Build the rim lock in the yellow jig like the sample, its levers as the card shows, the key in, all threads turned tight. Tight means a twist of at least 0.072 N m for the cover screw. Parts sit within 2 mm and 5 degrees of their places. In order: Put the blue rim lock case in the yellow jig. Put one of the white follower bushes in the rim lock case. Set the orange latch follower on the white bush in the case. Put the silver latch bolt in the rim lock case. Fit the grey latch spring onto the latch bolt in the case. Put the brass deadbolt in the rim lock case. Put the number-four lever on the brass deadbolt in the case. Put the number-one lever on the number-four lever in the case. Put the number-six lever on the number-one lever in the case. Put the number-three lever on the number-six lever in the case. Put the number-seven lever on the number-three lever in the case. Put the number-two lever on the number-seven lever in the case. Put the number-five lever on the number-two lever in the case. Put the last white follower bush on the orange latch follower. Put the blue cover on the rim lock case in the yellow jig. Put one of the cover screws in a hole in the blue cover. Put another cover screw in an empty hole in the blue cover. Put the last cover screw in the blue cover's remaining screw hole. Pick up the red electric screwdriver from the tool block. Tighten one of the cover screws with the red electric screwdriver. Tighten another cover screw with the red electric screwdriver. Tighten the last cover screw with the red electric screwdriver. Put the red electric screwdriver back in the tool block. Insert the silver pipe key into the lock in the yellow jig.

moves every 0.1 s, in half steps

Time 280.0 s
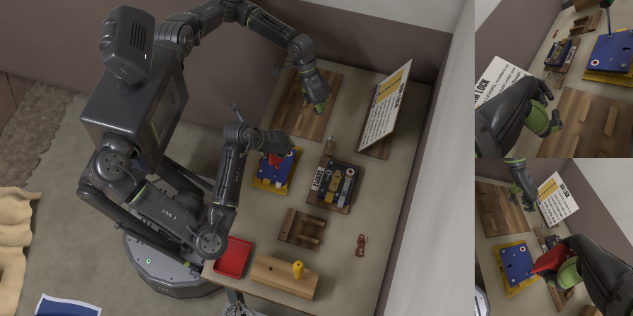C562 R498888461500600500595500532035t514521624i523571625m506572625r490543556l478542551e453868385 L532915516500600501450499587011t518471606i518434608m506457574r490460566l479461560e465868587

R496508498501502502500
hold
hold
hold
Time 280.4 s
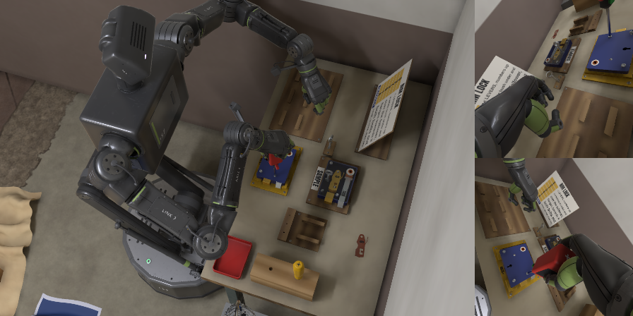C562 R498888461500600500595500531035t514521624i523571625m506572625r490543556l478542551e453868385 L532915516500600501450499587011t518471606i518434608m506457574r490460566l479461560e465868587

hold
hold
R496508498
hold
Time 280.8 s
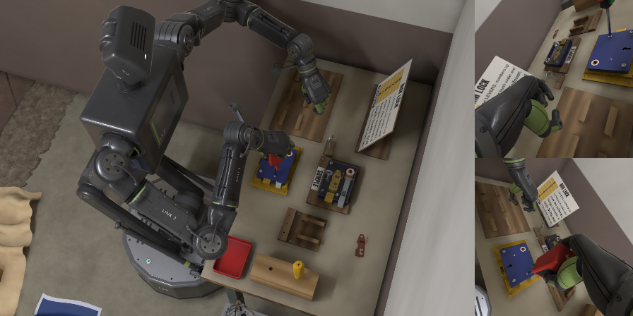C562 R498889461500600500595500531035t514521624i523571625m506572625r490543556l478542551e453868385 L532915516500600501450499587011t518471606i518434608m506457574r490460566l479461560e465868587

hold
R496508498500502500500t506536488
hold
hold
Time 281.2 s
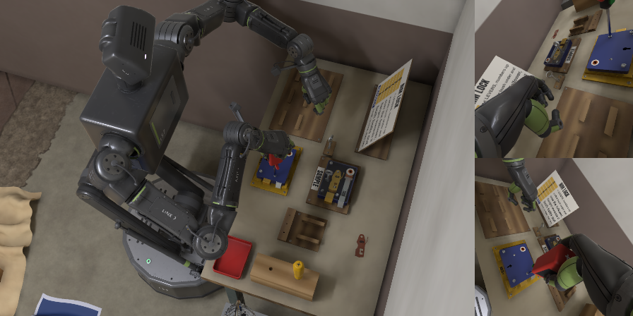C562 R498889461500600501595500530035t514521624i524571625m506572625r490543556l478542551e453869385 L532915516500600501450499587011t518471606i518434608m506457574r490460566l479461560e465868587

R496508498
hold
hold
R499496498500500500500
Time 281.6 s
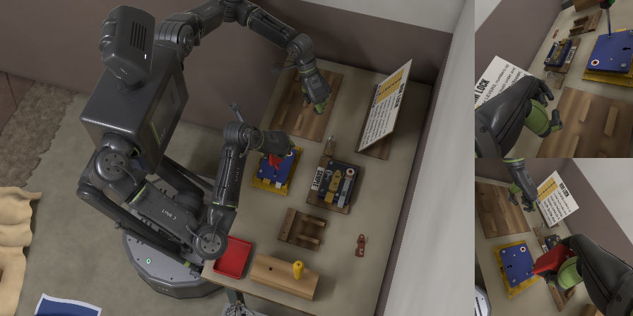C562 R498889461500600501595500531035t512521624i524571625m507572625r490543556l478542551e453869385 L532915516500600501450499587011t518471606i518434608m506457574r490460566l479461560e465868587

hold
Rt512536488m498480493
hold
Rt514536487
